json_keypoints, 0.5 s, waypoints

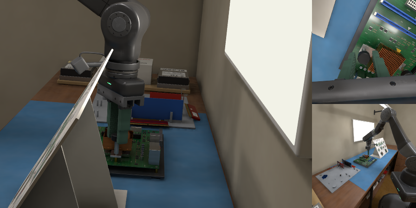R 400 -465 838, 0 1 -100, 4 100 1, 31. Base. Camera -111 -1315 1171, 56 79 -26, 83 -56 7
{"arm": {"points": [399.9, -465.4, 957.5, 398.8, -490.3, 837.4, 400.7, -439.1, 837.7]}, "base": [0.0, 0.0, 0.000]}

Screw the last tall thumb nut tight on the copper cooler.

{"arm": {"points": [399.8, -465.1, 957.9, 421.5, -477.5, 837.7, 377.3, -451.7, 838.0]}, "base": [-0.1, 0.0, 0.000]}
